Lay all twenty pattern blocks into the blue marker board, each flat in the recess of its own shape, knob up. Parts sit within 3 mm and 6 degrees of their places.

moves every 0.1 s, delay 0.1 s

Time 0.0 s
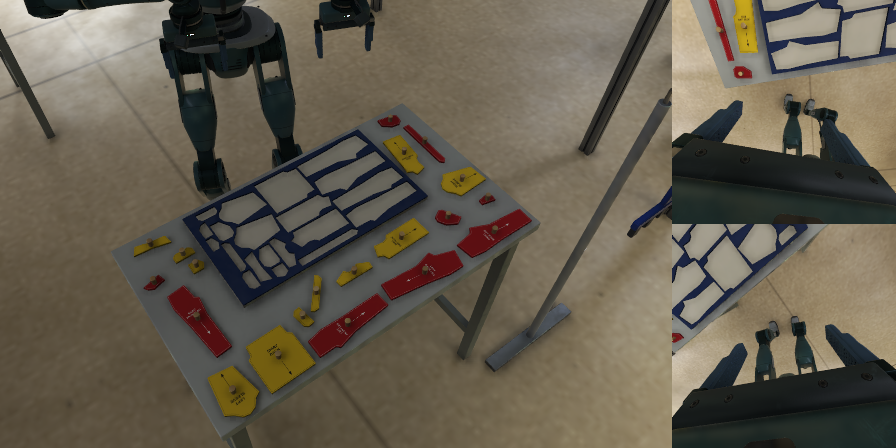C552 R419720534500600501403500476110e345674541 L503726562500600501403500476110e538655626

hold
R500503500 L500503500
R500510500e500509500 L500510500e500509500
R500518500e500518500 L500519500e500518500
R500524500e500524500 L500524500e500523500
R500525500e500524499 L500525500e500523499
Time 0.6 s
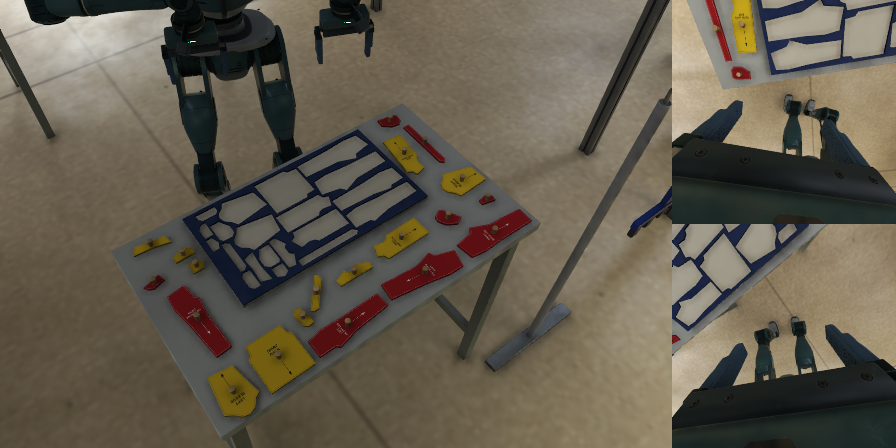C552 R419726534500600501403500476110e345680541 L503733562500600501403500476110e538661626

R500525500e500523500 L500524500e500522499
R500519500e500520500 L500518500e500521501
R500510500e501513501 L500510500e500515502
hold
hold
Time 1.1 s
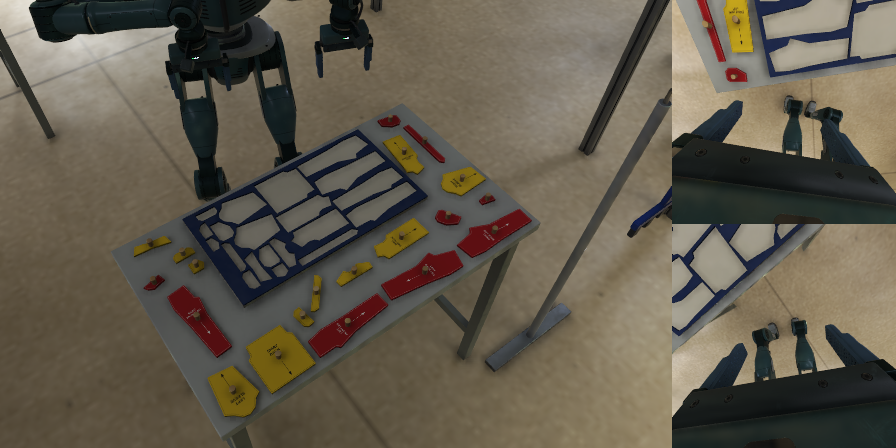C552 R419734534500600501403500476110e345689541 L503741562500600501403500476110e538670626

L500500500
hold
L500500500500500500460
R500500500 L501501503500501500460
L503502506500502500460
L511505517500504500460
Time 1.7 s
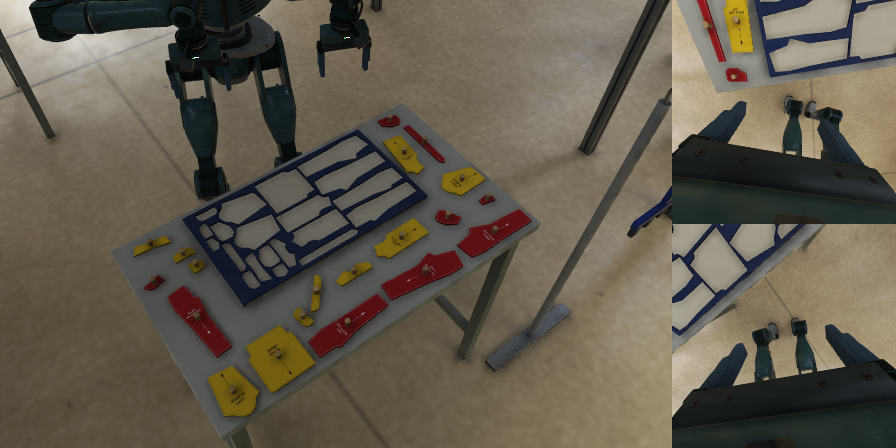C552 R419734534500600501403500476110e345688541 L503741563500600501403500477092e539670627

L519508529500508500460
L527512540500512500460
L531515544500514500463
L531516540501514500500
L526515530501513500500
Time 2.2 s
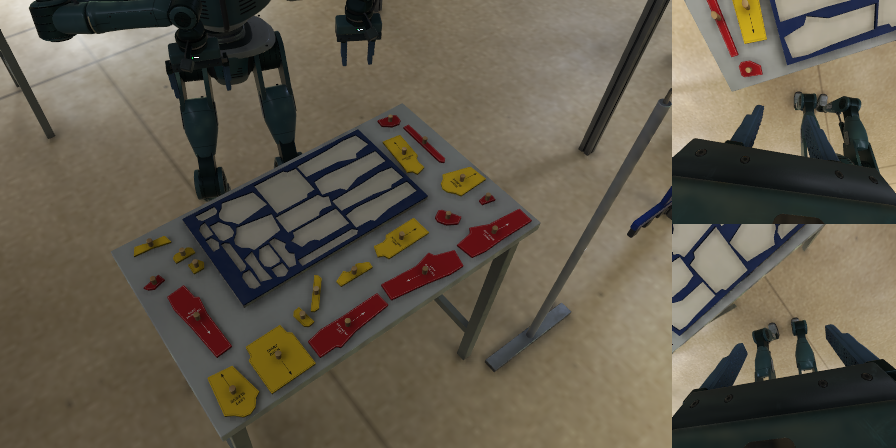C552 R419734534500600501403500476110e345688541 L515747580499600500400499495047e550695649

L523514524501513499500
L525517521501514499500e496586511
L530520520501515499500e489569517
L532523517501515500500e487541521
L531523510501516499500e490518519
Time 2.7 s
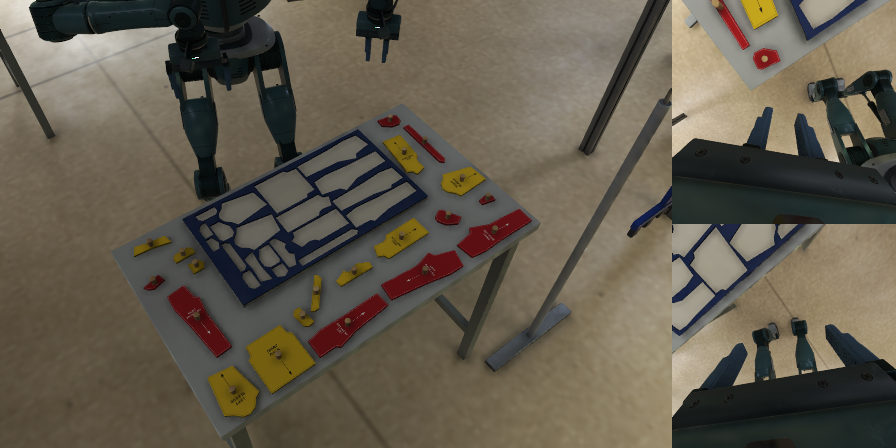C552 R419734534500600501403500476110e345689541 L528755592499600500402499521032e547733659

L531523501501517499500e496498515
L530522492500517499500e501487508
L528522484500517499500
L525521477500517499500
L524522468500517500500
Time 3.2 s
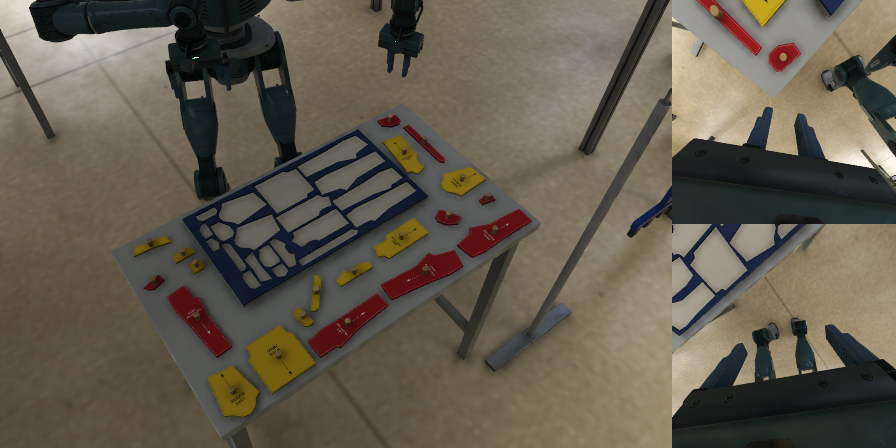C552 R419734534500600501403500476110e345689541 L543767588499600501413499550032e548727660

L524522461500517500500
L523520456500516499500e507423449
L520519453499515499500e499436438
L517520450499514500500e493461433
L514521450499513500500e490482435
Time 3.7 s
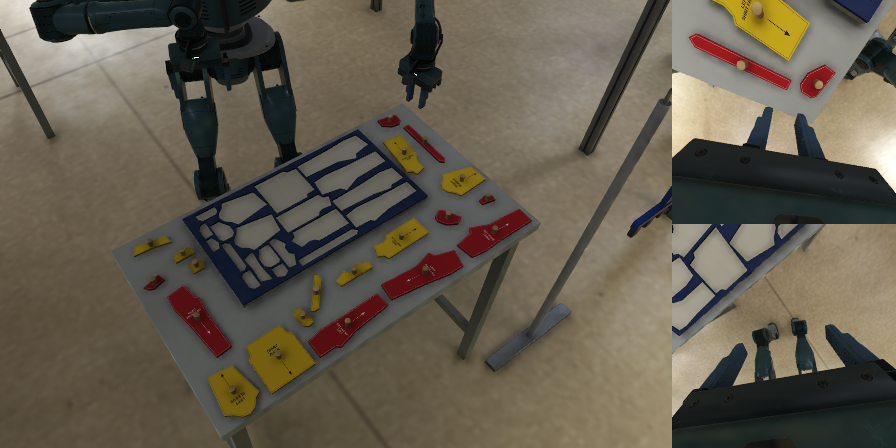C552 R419734534500600501403500476110e345688541 L555779568500600502431499573032e550696633

L510520459499510500500e490497448
L505513473499506500500e492500467
L501508487e495500482
L500506495e497499491
L500506499499500500500e499500496
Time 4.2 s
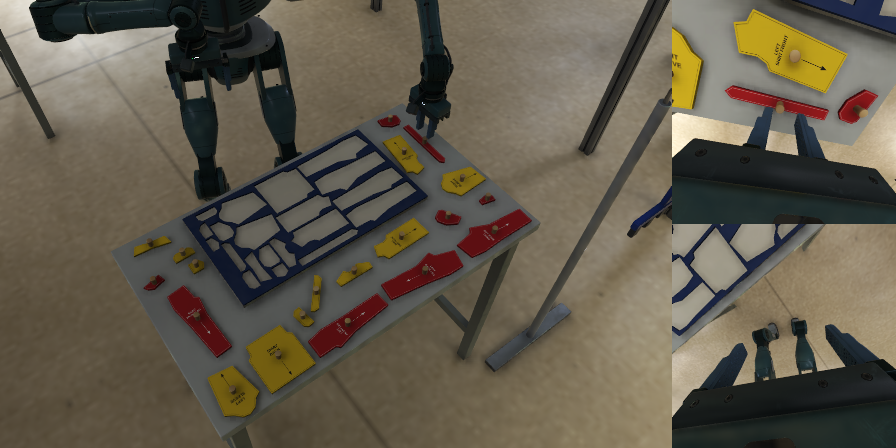C552 R419734534500600501403500476110e345689541 L559786553500600501441499581032e547695616

Le499498498
L499501500
hold
hold
hold
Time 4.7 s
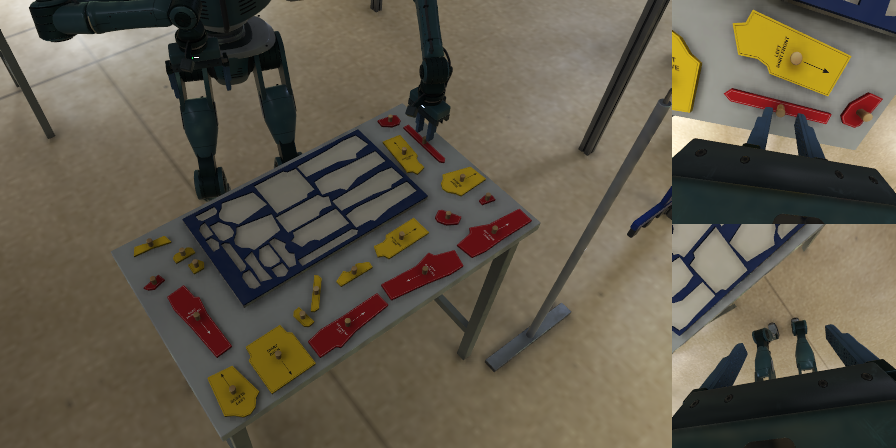C552 R419734534500600501403500476110e345688541 L559788553500600501441499581032e546694616

L502506499
L503511498
L503513498
L502510499e498502494
L500507500e497498494
L500504499e498498497
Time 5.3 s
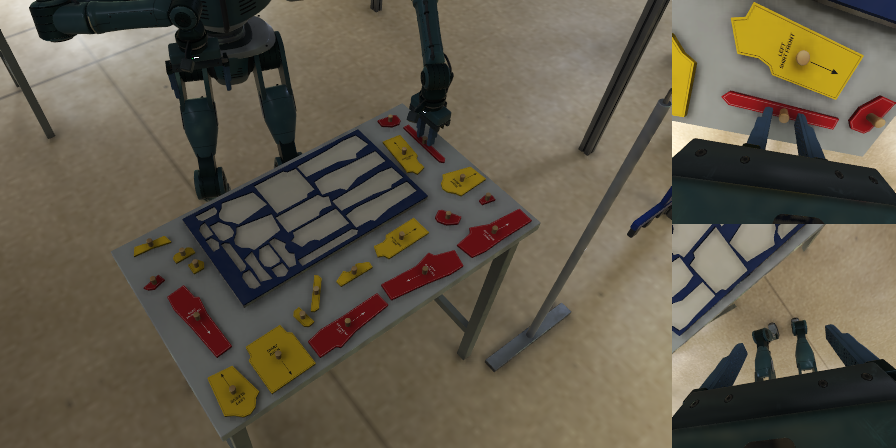C552 R419734534500600501403500476110e345689541 L560793552500600501441499581032e546696613

Le499499498
hold
hold
L500500500499500500468
hold
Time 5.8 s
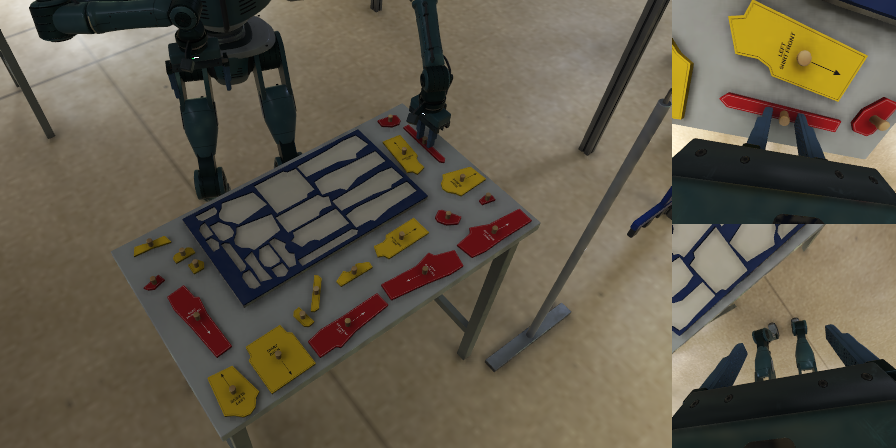C552 R419734534500600501403500476110e345688541 L560793552500600501441500581032e546696612

L500500501500500500500
hold
hold
hold
hold
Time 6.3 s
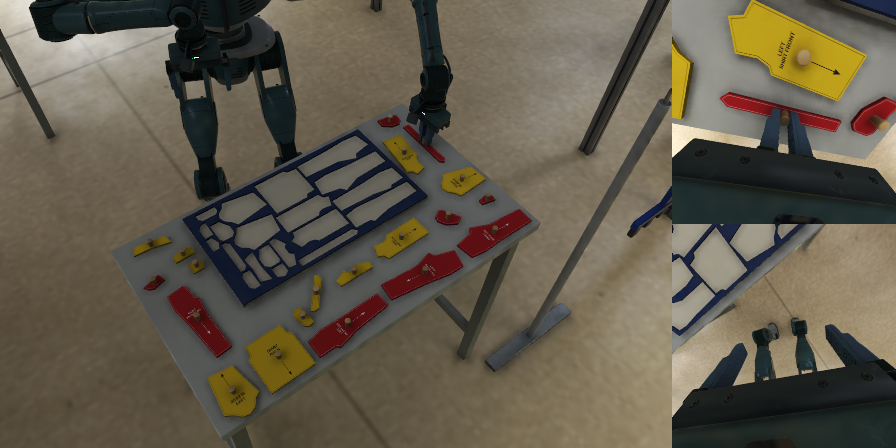C552 R419734534500600501403500476110e345688541 L560793552500600500441500581012e546696613

hold
L500484500
L500470500
L499466500
L500473500
L500485500
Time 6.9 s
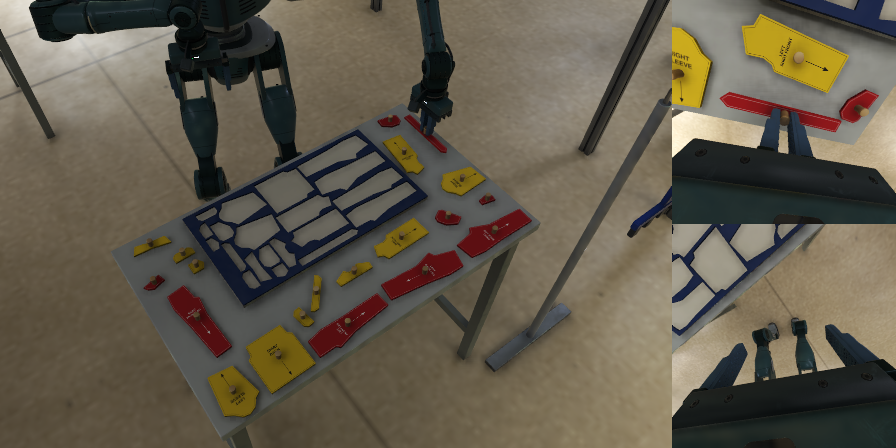C552 R419734534500600501403500476110e345688541 L560781552500600500441500581012e546691617

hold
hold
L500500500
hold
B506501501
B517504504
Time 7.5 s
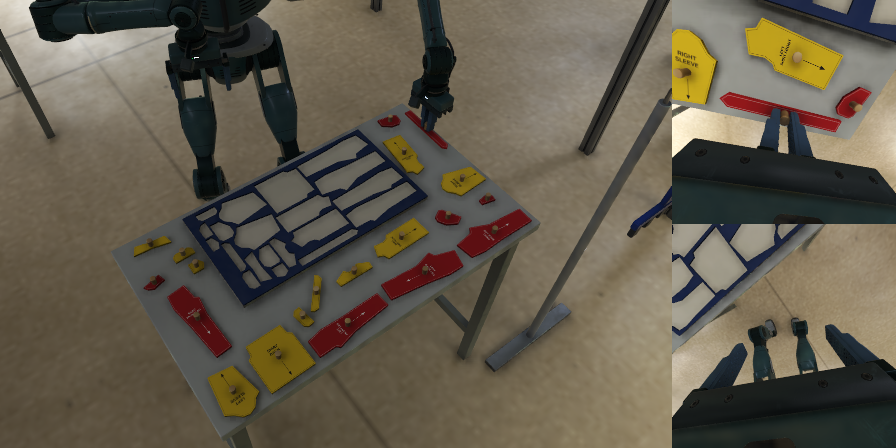C552 R419734534500600501403500476110e345688540 L560779552500600500441500581012e546690617

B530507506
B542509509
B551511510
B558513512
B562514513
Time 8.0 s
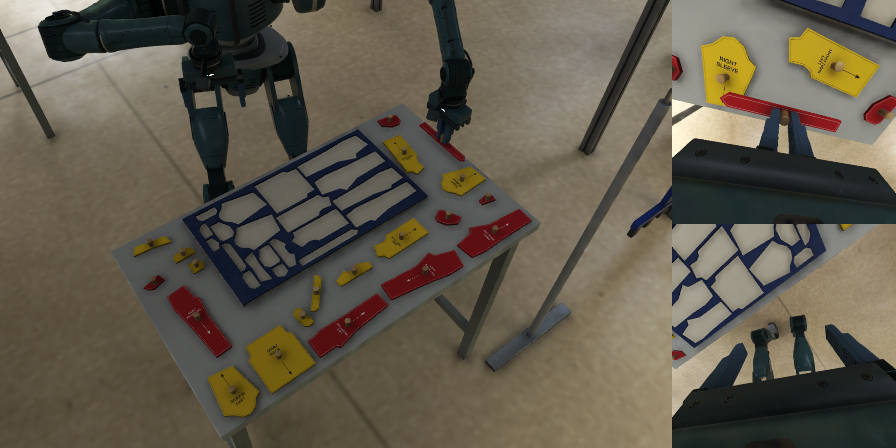C552 R432734514500600501404500473110e358688518 L573780536500600500438500579014e557690601

B565514514
B565514514
B562514513
B556513512
B549511510
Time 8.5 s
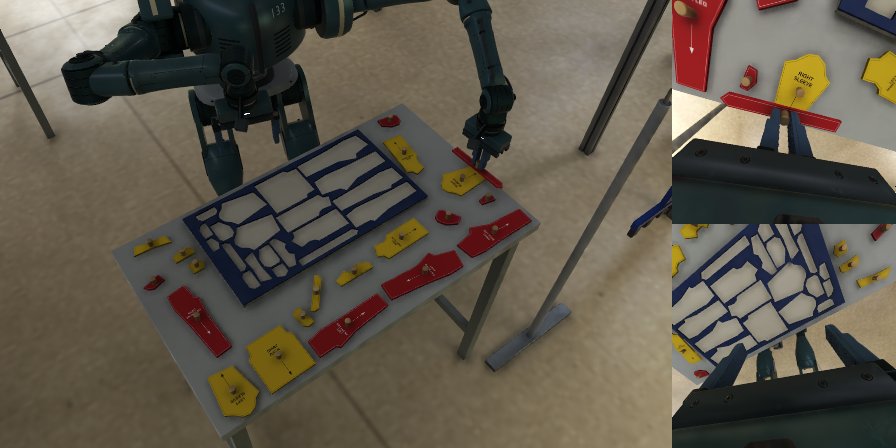C552 R454735484499600501405500469110e380688485 L594780513500600500434500576012e574690577

B540509508
B529506506
B517504504
hold
hold
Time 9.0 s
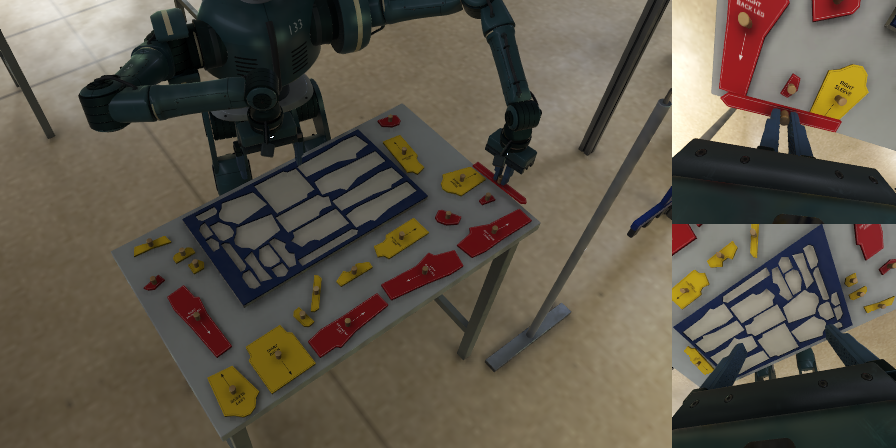C552 R463735472499600501406500467110e389688472 L602780504500600500433500574012e581690568

hold
hold
hold
hold
hold
R499501500500501500460 L498500503500499500500
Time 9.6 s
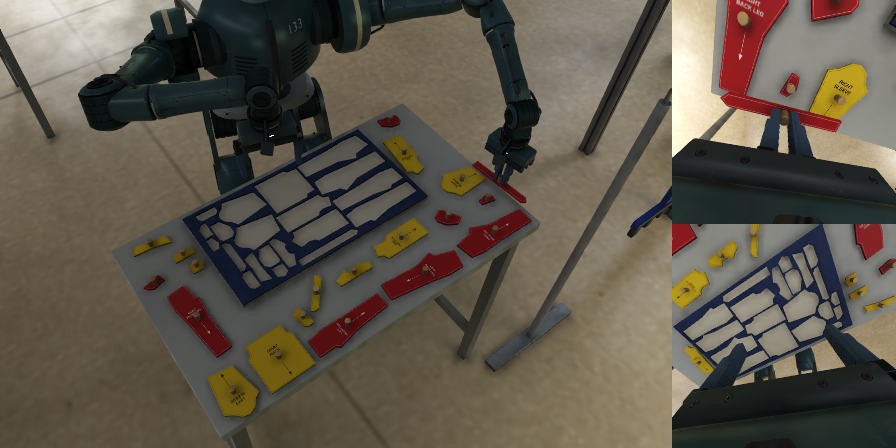C552 R463734473499600501406500467110e389688472 L602780505500600500433500574012e581690568

R497502500500502500460 L496500508500498500500
R492504499500506500460 L491499520500496500500
R486507498500510500460 L486498532500493500500
R481510498500513500460 L479498542500490500500
R479511498500515500460 L476498545501488500500
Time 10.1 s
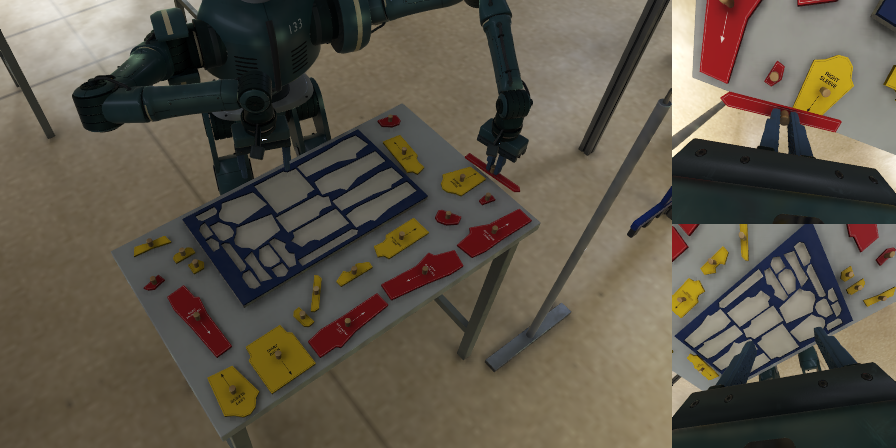C552 R458737472500600501402500479072e383690473 L596779517500600500426500567012e583690583

R483509498500512500460 L479499534501491500500e502520547
R489506499500508500500 L486500521501494501500e502526535
R493504499500506500500 L491500516501495501500e501528527
R493504499500506500500 L492499515501495500500e500531523
R492504499500506500500 L490499512500496500500e498516518
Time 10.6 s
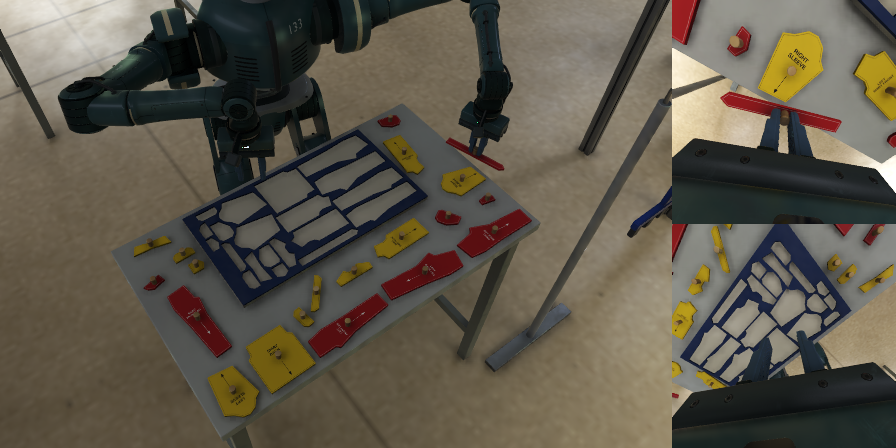C552 R452741472500600501400500496032e377692474 L588778530500600500418500557012e583703602

R491505499500506500500 L489500512500496500500
R486507498500509500500 L484499518500493499500
R480510497500514500500 L476498526500489500500
R476513497500517500500 L470498528500487501500
R476515498500518501500 L469499524501486501500
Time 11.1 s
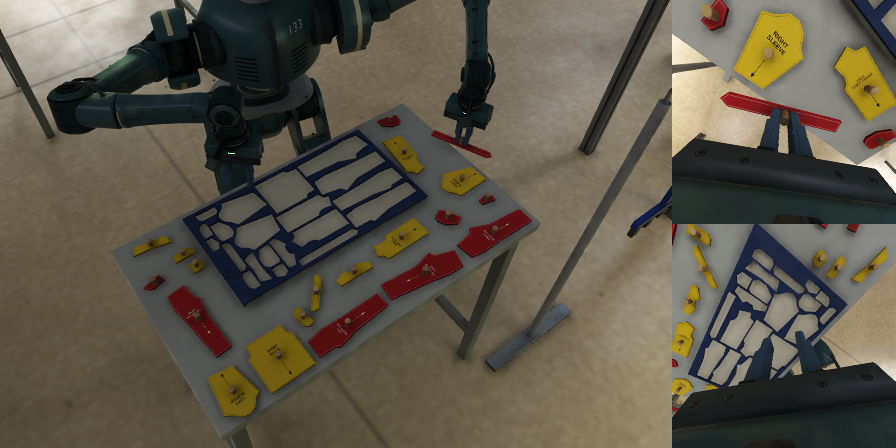C552 R443745470500600501401500516032e369695476 L578778540500600500410500544012e578688607

R476516498500517501500e477505510 L469501518501487500500
R476516497500517500500 L470502513500487500500
R476516497500517500500 L468501509500487500500
R476516497500517500500 L468501504500487500500
R477516497500517500500 L468501498500487501500
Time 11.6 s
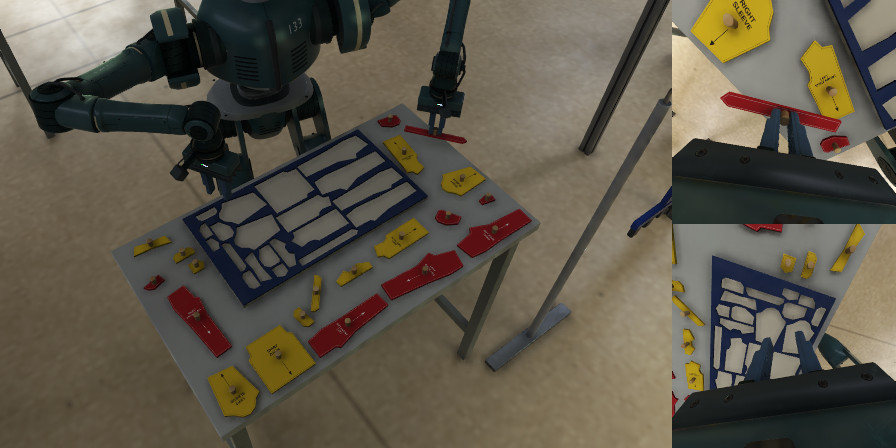C552 R431754469500600501411499546032e357699482 L561778546500600501402500521012e576682607

R477515497500517500500 L468501493500487501500
R478514497500516500500 L469501490500488500500
R480513498500515500500 L471502487500489500500
R483511498500512500500 L477501488500489500500e514580497
R487509498500509500500 L484501490500491501500e504600503
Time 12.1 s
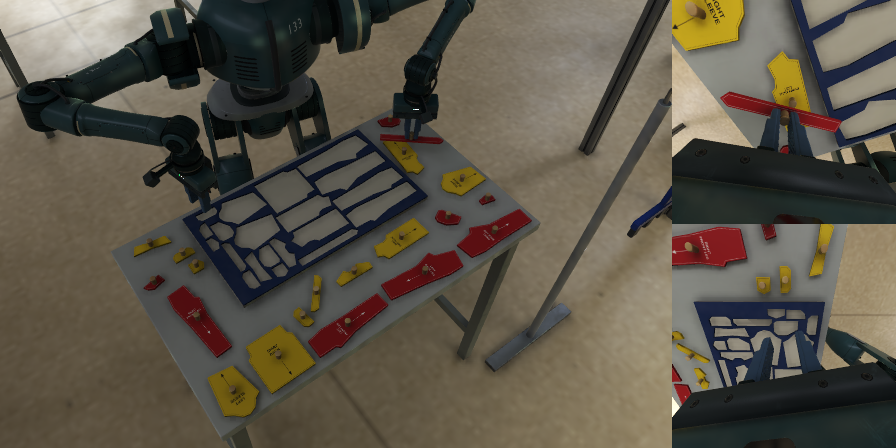C552 R420761468500600501428499569032e348704489 L546779541500600501400500500012e583706604

R491506499500507501500 L488501491500494500500e495593496
R492505499500506501500 L488500490500496500500e492568486
R492506499500506500500 L487500490500496500500e492545480
R492506499500506500500 L488501490500496500500e494530479
R488507499500508500500 L483501485500494500500e494527468
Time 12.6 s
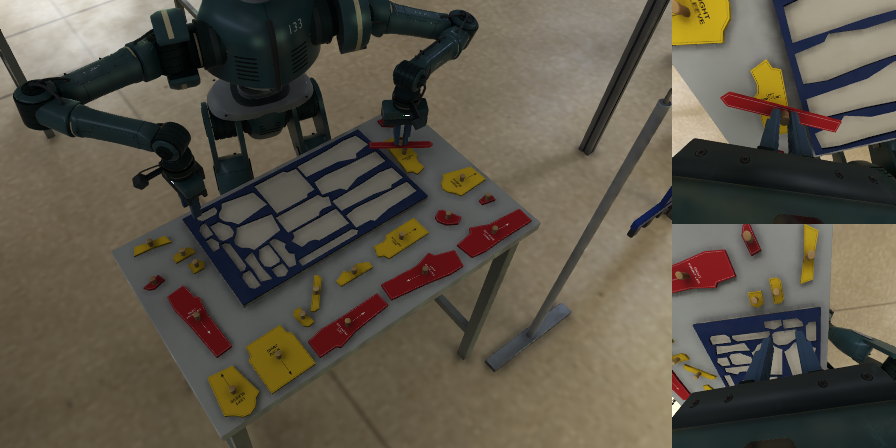C552 R415764467500600501436499577032e345706491 L539779536500600500400500491012e580739598

R482511498500512500500 L474501474500490500500e492530450
R477515497500516500500 L466500463500488500500e489528435
R476516497500517500500 L463500456500487500500e486518429
R476516497500517500500 L463501452500487500500e485505430
R476516497500517500500 L463501448499487500500e484492431
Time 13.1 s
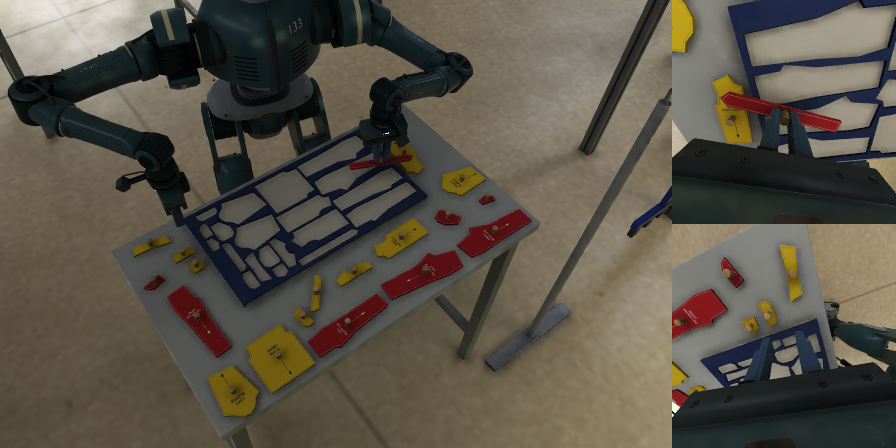C552 R404771466500600501459499591032e338709499 L523780517500600501404500470012e574750565

R477516497500518500500 L463500443499487501500e483480433
R476516497500518500500 L462500437499487501500e479470433
R476516498500517500500 L462500432499487501500e472466436
R476515497500517500500 L462501429499487501500e461476442
R479516498500515500500 L465503431499488501500
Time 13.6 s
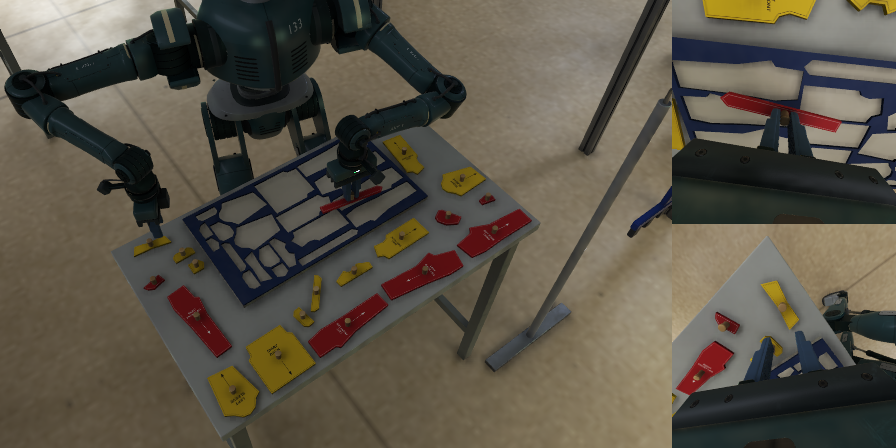C552 R392779465500600501490499599032e332712508 L504780484500600501414501449012e560737531

R482518498500513500500 L469506437499489501500
R487516499500510500500 L477507453499492501500
R492510499499506500500 L487506472499496501500
R497506499 L495506487
R499506500 L499507496
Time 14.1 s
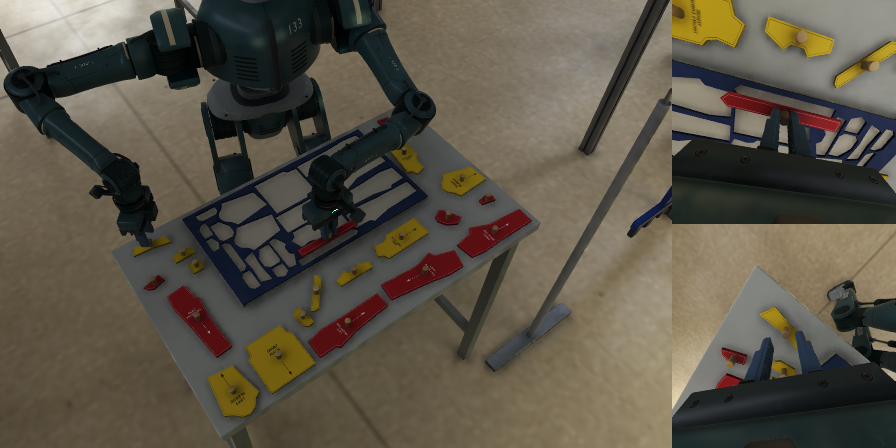C552 R385786464500600501505499600032e330713511 L493783463500600501421501439012e543736518

R500506500 L500507499
hold
hold
hold
L500500500500499500500
hold
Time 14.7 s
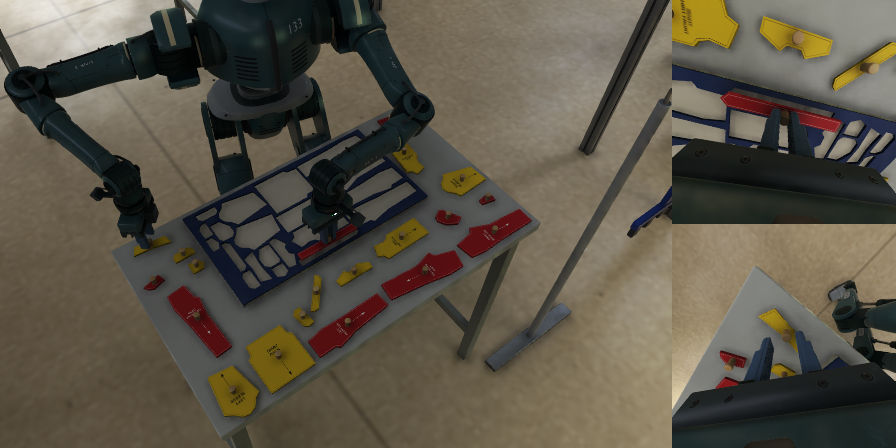C552 R385788464500600501505499600032e331713511 L493785463500600500421500439012e543737518

hold
R500505502 L500505501
R500511503 L501510501
R500513503 L501512501
R500511501 L500510500
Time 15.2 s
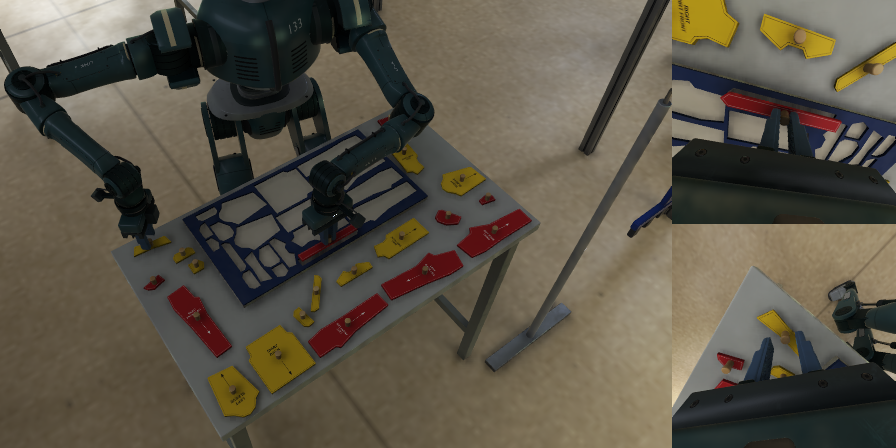C552 R385791465500600501505499600032e331714511 L494787463500600501421500439012e543738519

R500507501 L500508500
R500504500500500500468 L500506500
R500502500 L500504501
L500503500
L500502500
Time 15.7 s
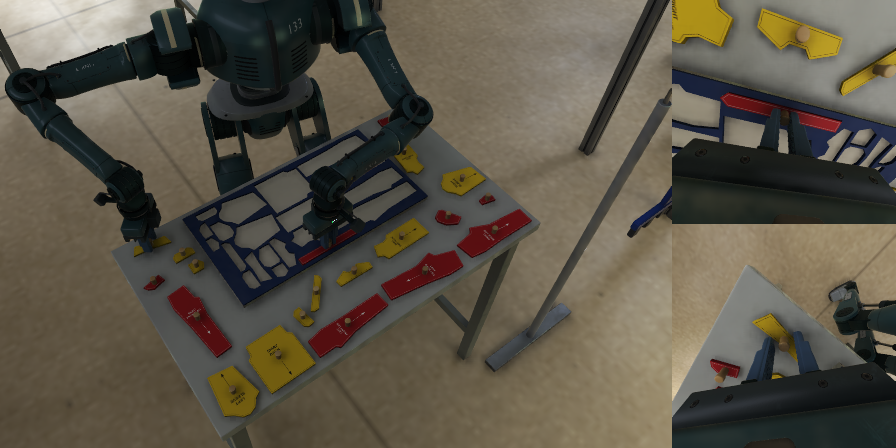C552 R385794465500600501505499600019e331714510 L494791463500600500421500439012e543740519

hold
hold
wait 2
L500501500500500500512
hold
hold
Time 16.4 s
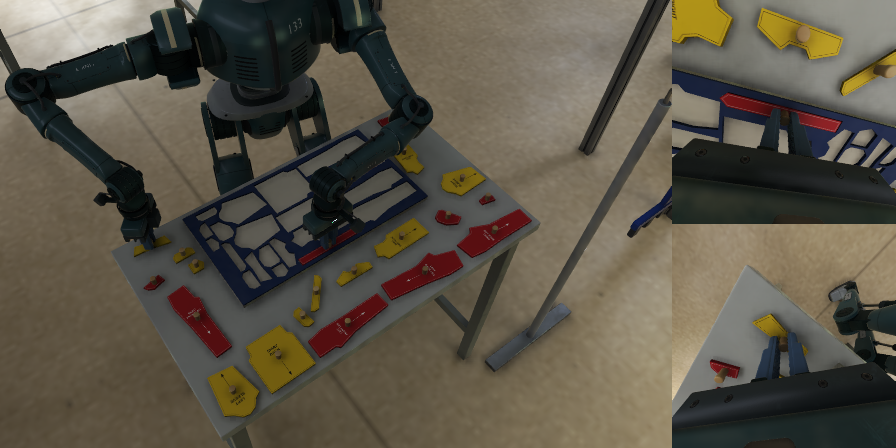C552 R385794465500600501505499600012e331714510 L494791463500600500421500439016e543740519

hold
R500494500 L500496500
R500483500 L500490500
R502475500500499500500 L502485500
R505474499500496500500 L505485499
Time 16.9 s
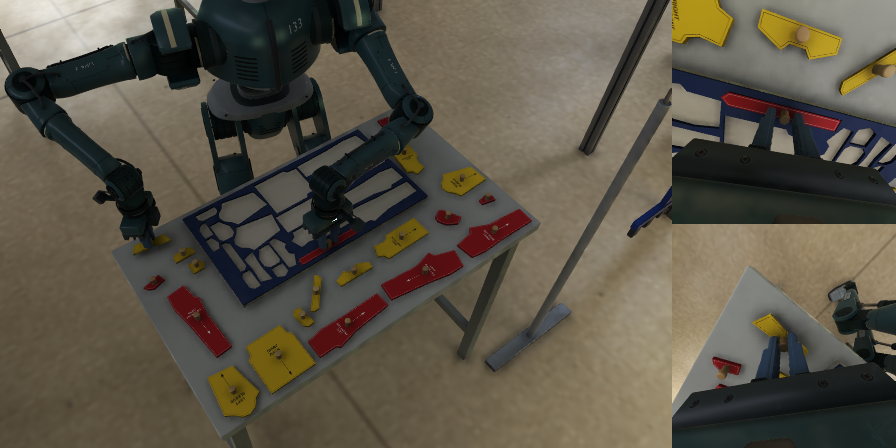C552 R385789465500600500505500600012e330714512 L494788463500600500421500439024e543738519

R516478495500488500500 L514487496
R531486491501477500500 L526491491
R546492487500466500500 L540496487
R560497484500456500500e538490447 L551499484e518490507
R567499481500451500500e548488444 L557499482e517489507
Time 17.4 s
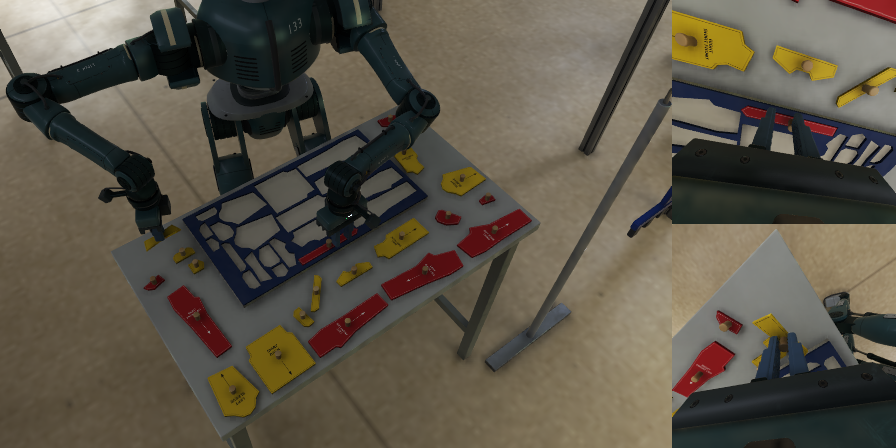C552 R401781461500600501466499594012e340711496 L507784459500600501421500439024e549734521

R569499480500449500500 L559499481e513490506
R569500481500448500500 L558500482e508491502
R570500482499448499500 L558500482500500500500
R564501484499452499500 L554502483
R555503485500459499500 L546504486
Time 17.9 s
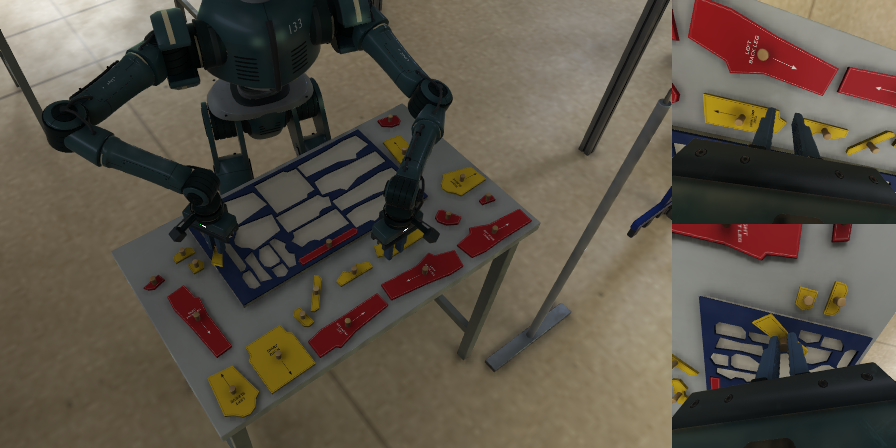C552 R437781451500600501404499529012e371708473 L538784449499600501421500438024e553730522

R539506489500470500500 L532506490
R523506494499483500500 L518506494
R510507497499492500500 L508506497
R503508499 L502507499
R500506500 L500507499
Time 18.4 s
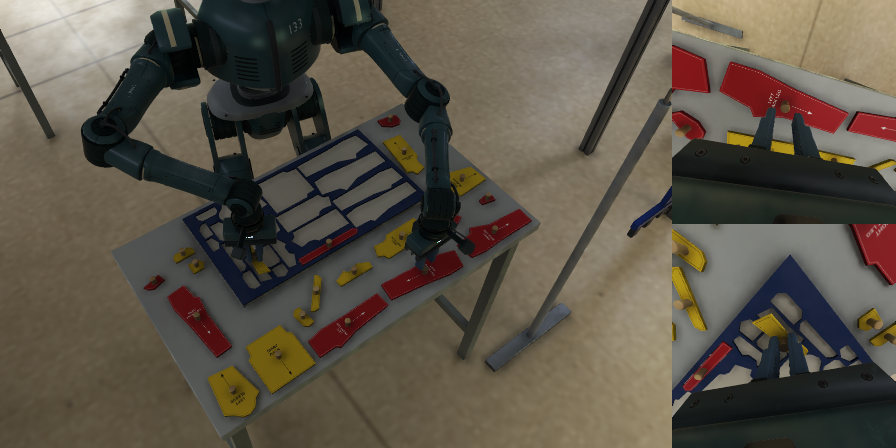C552 R452784447499600501400499491012e383711469 L550786445500600500421500439024e550729520

R499503500
hold
L500500501
hold
hold
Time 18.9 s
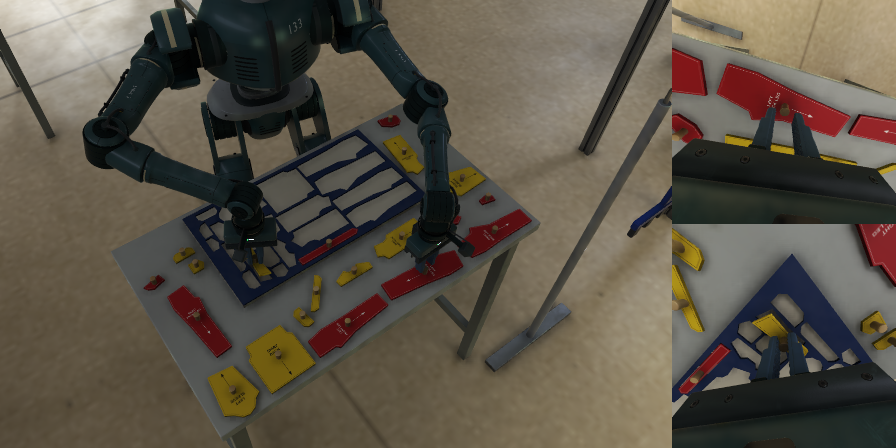C552 R451785447499600501400499491012e383711469 L550788445500600500421500439024e550729520

hold
R500505500 L500506500
R501510500 L501511500
R501512500 L501513499
R501509500 L500510499
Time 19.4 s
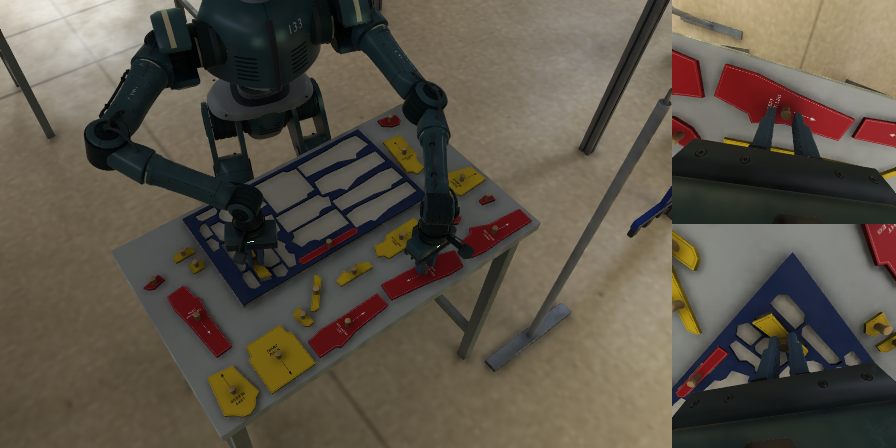C552 R452788447499600501400499491012e383713469 L550791445500600501421500438024e549731520

R500507501 L499507500
R500506501 L499504500500500500476
R500505500 L500502500
R500503500
R500502500
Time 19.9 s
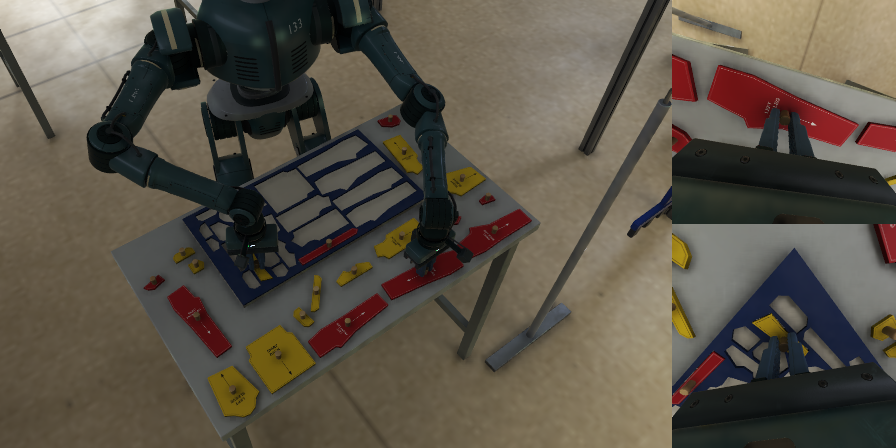C552 R452791447499600501400499491012e384714469 L550793445500600500421500438013e549732520

hold
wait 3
R500500500500500500511
hold
hold
hold
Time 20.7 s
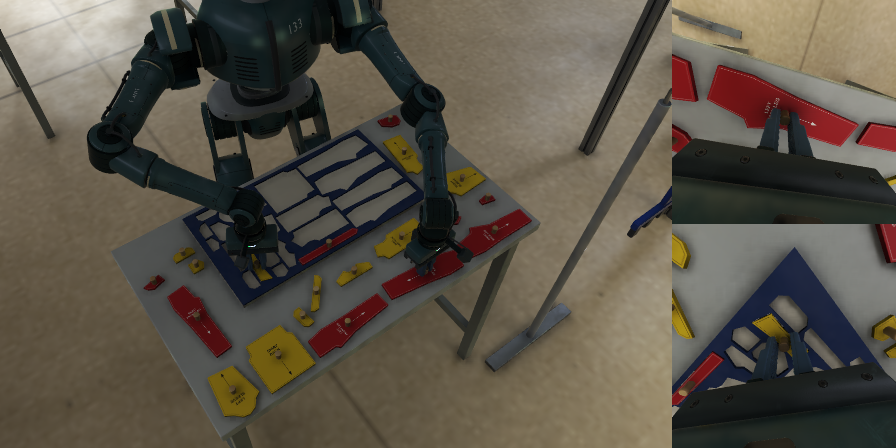C552 R452791447499600501400499491023e384714469 L550793445500600500421500438013e549732520

R500496500 L500494500
R500490500 L500483500
R500485499 L499475501500501500500
R501485499 L498473503500504500500
R505487498500501500500 L495478510500511500500
